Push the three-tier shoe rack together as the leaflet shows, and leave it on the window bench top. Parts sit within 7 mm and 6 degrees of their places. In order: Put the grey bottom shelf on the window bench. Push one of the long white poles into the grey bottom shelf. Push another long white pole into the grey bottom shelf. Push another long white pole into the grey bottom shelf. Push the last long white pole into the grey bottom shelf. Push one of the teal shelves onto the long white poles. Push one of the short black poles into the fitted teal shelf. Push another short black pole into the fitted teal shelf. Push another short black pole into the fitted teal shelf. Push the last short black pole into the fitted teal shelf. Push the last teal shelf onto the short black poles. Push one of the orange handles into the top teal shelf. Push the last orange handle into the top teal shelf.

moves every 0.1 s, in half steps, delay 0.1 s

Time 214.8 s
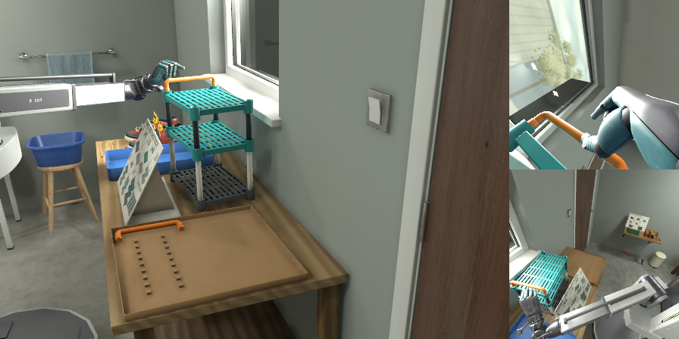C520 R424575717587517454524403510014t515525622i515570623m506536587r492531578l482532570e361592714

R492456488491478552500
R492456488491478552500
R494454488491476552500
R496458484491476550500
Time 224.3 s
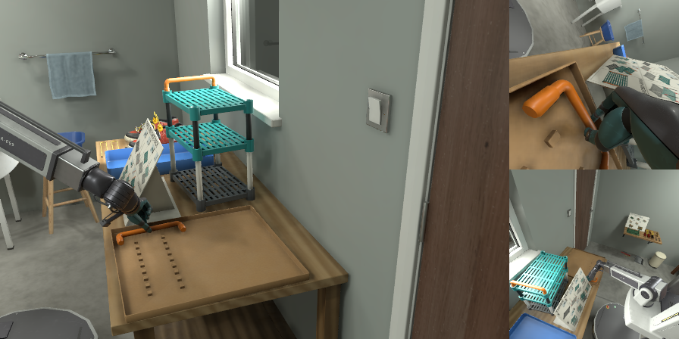C520 R408680588545587521458500591000t515535622i516564622m506536587r492532578l482532571e379624559

Rt502512495i502487497m500498496
Rm500498496r500499496l502499496
Rt502512495m500498496r500499496l502499496
Ri502487497m500499496r500499496
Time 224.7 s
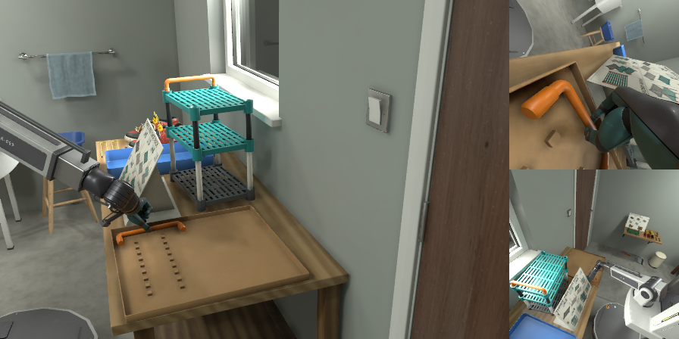C520 R408680588545587521458500591000t515536621i516562622m506534583r492531575l483531567e379624559

Rm500499496r500499496l501499496
Rt502513495m500499496r500499496l501499496
R502502500m500499496r500499496
Rm500499496r500499496l500500498
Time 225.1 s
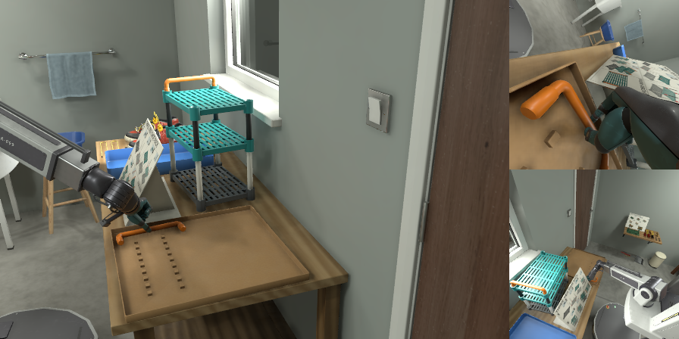C520 R408680588545587521458500591000t515536621i517561622m506532577r492529570l484530561e379624559

Rm500499496r500499496
R502500500
R502494500m500500497r500500496l500501499
R502486500
R500470500
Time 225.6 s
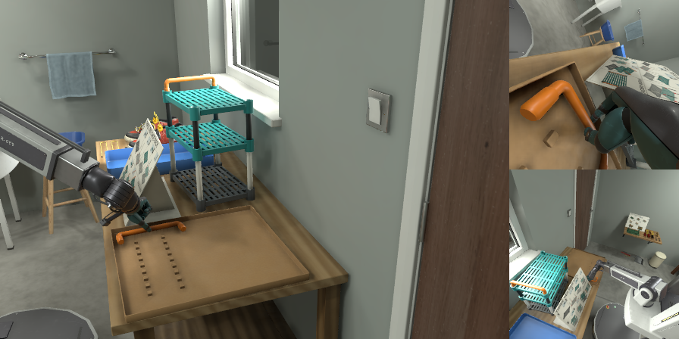C520 R408680588545587521458500591000t515535621i517561622m507531572r492528567l483530558e379623559

R500458500m500501498r499501497l501501499
R500450500
R502448500
R502452500
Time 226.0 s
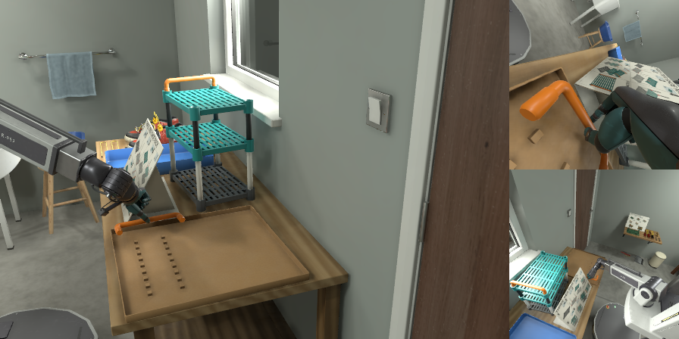C520 R408671587545587521458500591000t515535621i517561622m507532570r492529564l483531556e378616560

R502460500
R502476500
hold
hold
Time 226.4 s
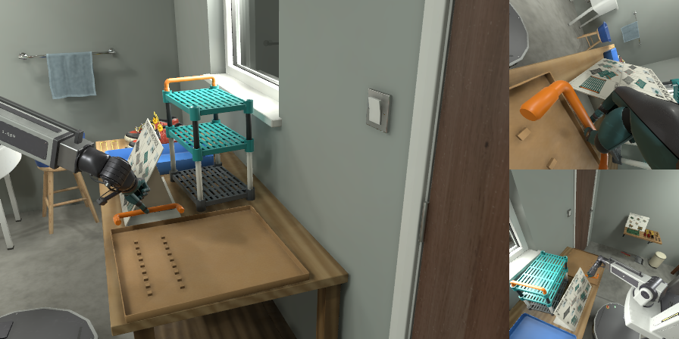C520 R408663587545587521458500591000t515535621i517561622m507533570r492529564l483531556e378609560

hold
R502500502
R502500504 B500499500
R502500508 B499497500
R502500510 B498495500
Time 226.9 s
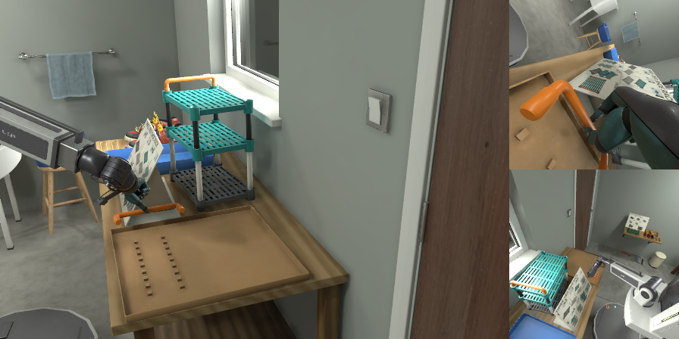C520 R408663588545587521458500591000t515535621i517561622m507533570r492529564l483531556e378609560

R502500512 B498493500
R502500516 B498491500
R504500520 B497490500
R504500522 B497489500
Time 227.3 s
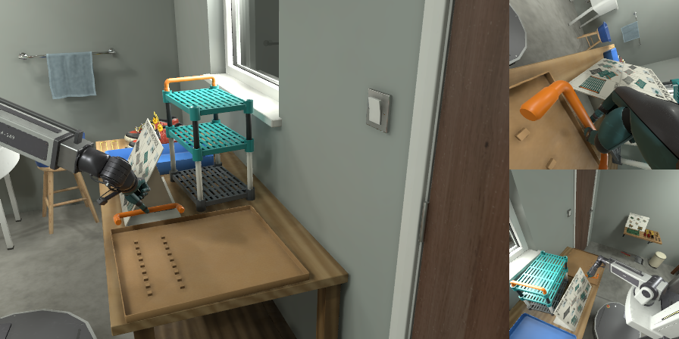C520 R408663588545587521458500591000t515535621i517561622m507533570r492529564l483531556e378609559

R502500526 B497488500
R502500528 B496487500
R502500528 B496486500
R502500530 B496485500
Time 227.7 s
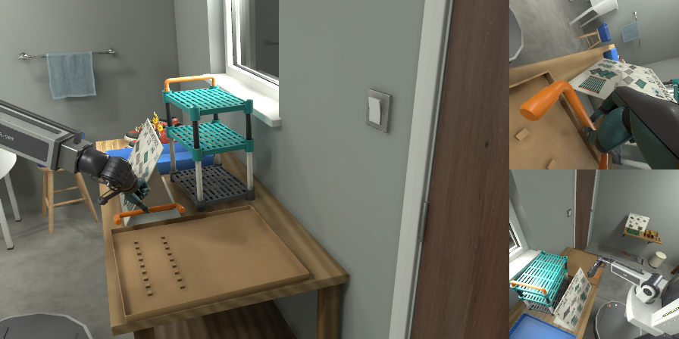C520 R408663588545587521458500591000t515535621i517561622m507533570r492529564l483531556e378609559

R504500532 B496485500
R504500532 B495485500
R502500532 B495484500
R502500532 B495484501
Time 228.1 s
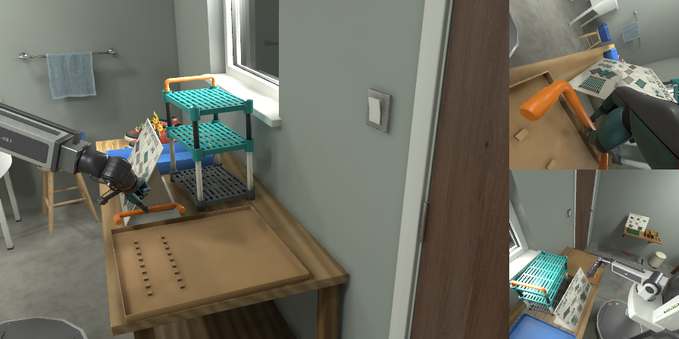C520 R408663588545587521458500591000t515535621i517561622m507533570r492529564l483531556e377609557

R504500532 B496484501
R504500532 B496485500
R502500530t503514494i501489497l500500501 B496486500
R502500528 B496486500
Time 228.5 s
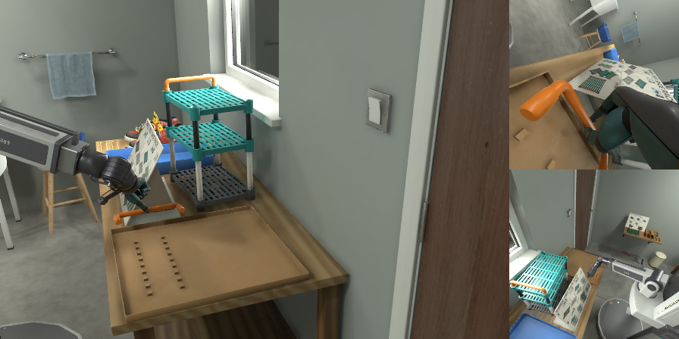C520 R408663588545587521458500591000t515535621i517561622m507533570r492529564l483531556e377609556

R502500526 B496487500
R504500524 B496488500
R502500520 B497490500
R502500518 B498491500
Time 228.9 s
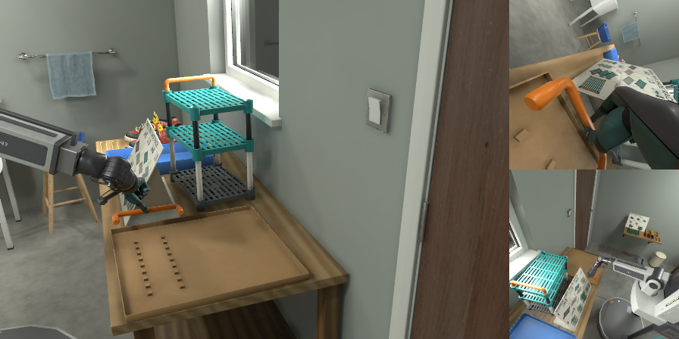C520 R408663588545587521458500591000t517535621i516561622m507533570r492529564l482531556e377609555

R502500516 B498492500
R502500512 B498494500
R502500508 B499496500
R502500506 B499497500
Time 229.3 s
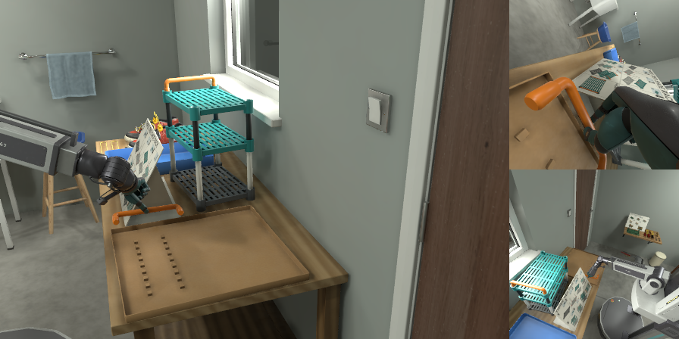C520 R408663588545587521458500591000t517535621i516561622m507533570r492529564l482531556e377609554

Rt501514495
hold
hold
R504498500
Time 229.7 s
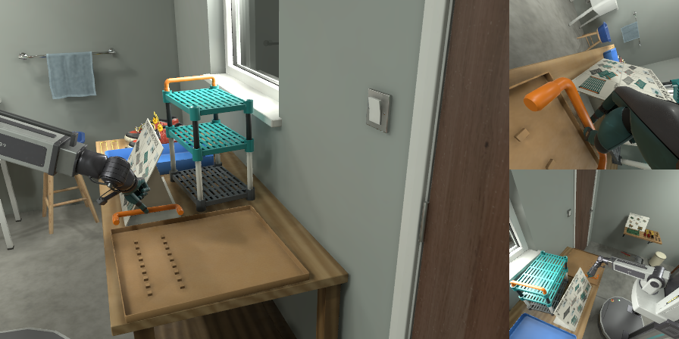C520 R408663588545587521458500591000t517535621i516560622m507533570r492529564l482531556e377609554

R510486502506500502500
R520468508514500504500
R536442514524502508500
R550422517532502512500t500514495
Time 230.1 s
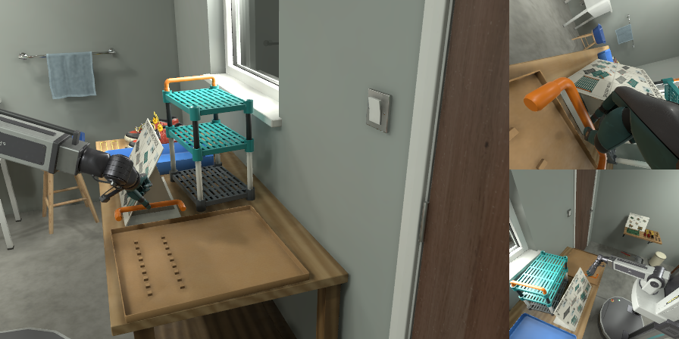C520 R411658589543586527458493590000t517535622i516560622m507533570r492529564l482531556e379608553

R560408521538502514500
R564402523542502513500
R566398525546504513500
R564400525544504513500
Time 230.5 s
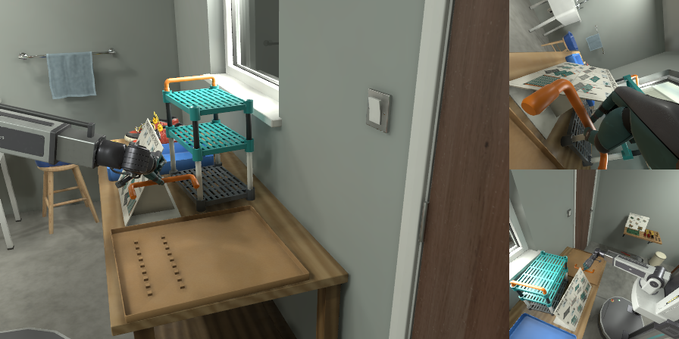C520 R423637595536579549462464585000t516535622i516560622m507533570r492529564l482531556e393601549

R564400527542502513500
R564402531542500513500
R564406537540500513500
R565406543538500514500
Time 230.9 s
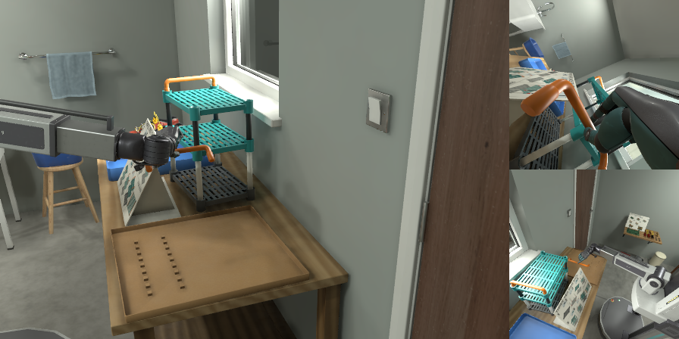C520 R434618601530567569467440573000t516535622i516560622m507533570r492529564l482531556e408596548

R565406545536500514500
R565406545536498516500
R563406545536498516500
R563410549538498516500
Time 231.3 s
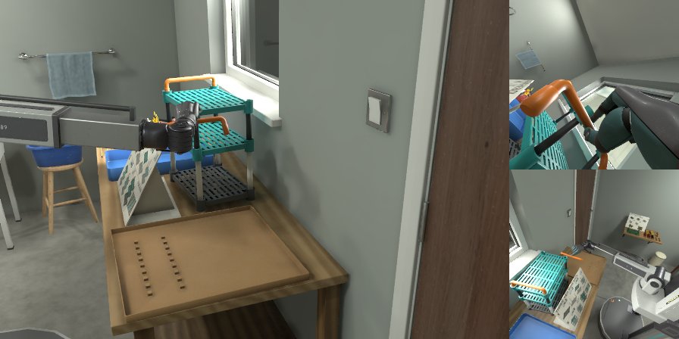C520 R448597611522550584474420554000t516535622i516560622m507533570r492529564l482531556e423591554

R561418555540498517500
R561426565542496521500
R561436573544492523500
R557450577544490523500
